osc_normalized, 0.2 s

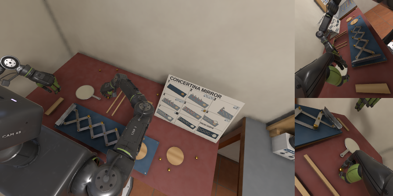R 471 133 15, 0 3 -100, -31 95 3, 3, tips 15 33 124, 16 57 125, 7 44 69, -9 40 61, -21 39 55. L 294 360 160, 1 0 -100, -35 94 -1, 22, tips 15 -29 124, 24 -65 125, 6 -66 125, -10 -40 66, -22 -39 60. Base. Camera 77 -300 838, 52 18 -84, 41 -91 6

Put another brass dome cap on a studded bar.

[-0.001, -0.001, 0.038, 0.000, 0.000, 0.000, 1.00, 0.001, -0.006, 0.004, 0.000, 0.006, 0.000, 0.000, 0.001, -0.016, 0.000, 0.000, -0.007, 0.000, 0.007, -0.007, 0.000, 0.000, 0.000, 0.000, 0.000, 0.000, 0.55, 0.000, 0.000, 0.000, 0.000, 0.000, 0.000, 0.000, 0.000, 0.000, 0.000, 0.000, 0.000, 0.000, 0.000, 0.000, 0.000, 0.000, 0.000]
